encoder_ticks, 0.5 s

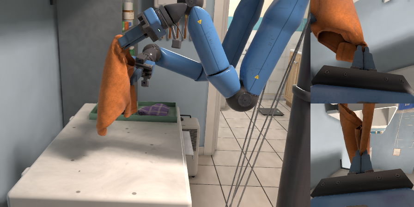R joints -17 13 98 60 -67 -70, 550 113 272, 28 92 -28, -95 23 -20, 6. L joints -1 13 141 -2 -97 -33, 556 214 405, 84 2 -54, 28 84 47, 6. Torso joints 787. Base. Camera 433 1150 502, 3 -96 -29, -100 -4 2
1856,2193,3168,2733,1288,1256,6,2034,2194,3657,2022,948,1677,6,787,0,0,2048

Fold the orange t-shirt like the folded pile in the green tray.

1856,2203,3222,2638,1233,1274,4,2052,2190,3650,2046,943,1875,4,787,0,0,2048
